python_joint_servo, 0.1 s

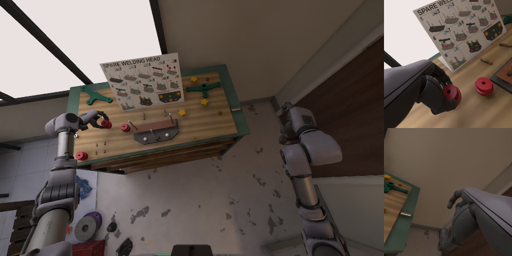R joints -7 33 134 6 -71 34, 469 -379 311, 34 -7 -94, 92 -18 34, 31, tips 15 15 109, 24 78 110, 5 43 74, -11 40 66, -27 38 59. L joints 21 36 63 60 -59 -22, 545 507 95, -2 -25 -97, -100 7 0, 34, tips 14 -21 124, 22 -68 126, 5 -71 126, -11 -40 59, -27 -38 54. Torso joints 606. Base. Head 0 69. Camera 216 0 854, 36 0 -93, 0 -100 0
right.servo_j([-0.124, 0.584, 2.339, 0.107, -1.248, 0.590])
right.gripper.move(0.031)
right.move_thumb(0.015, 0.015, 0.109)
right.move_index(0.024, 0.078, 0.110)
right.move_middle(0.005, 0.043, 0.074)
right.move_ring(-0.011, 0.040, 0.066)
right.move_little(-0.027, 0.038, 0.059)
left.servo_j([0.363, 0.631, 1.108, 1.052, -1.026, -0.388])
left.gripper.move(0.034)
left.move_thumb(0.014, -0.021, 0.124)
left.move_index(0.022, -0.068, 0.126)
left.move_middle(0.005, -0.071, 0.126)
left.move_ring(-0.011, -0.040, 0.059)
left.move_little(-0.027, -0.038, 0.054)
torso.move(0.606)
base.move(0.000, 0.000, 0.000)
head.move(0.002, 1.198)

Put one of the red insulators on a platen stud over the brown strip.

right.servo_j([-0.124, 0.582, 2.338, 0.105, -1.248, 0.588])
right.move_index(0.024, 0.078, 0.111)
right.move_middle(0.005, 0.044, 0.073)
right.move_ring(-0.011, 0.040, 0.065)
left.servo_j([0.245, 0.656, 1.410, 0.981, -1.076, -0.153])
left.gripper.move(0.019)
left.move_thumb(0.017, -0.044, 0.118)
left.move_index(0.021, -0.056, 0.123)
left.move_middle(0.005, -0.058, 0.121)
left.move_ring(-0.011, -0.041, 0.057)
left.move_little(-0.027, -0.039, 0.053)
